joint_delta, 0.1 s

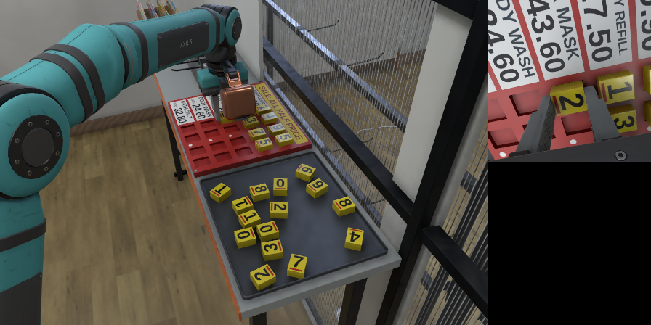R joints -67 23 82 0 76 139, 374 753 33, 0 0 -100, 95 32 0, 33. Camera 449 -105 606, -3 76 -65, 100 1 -4

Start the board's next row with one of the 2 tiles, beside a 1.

R500501503500496500467
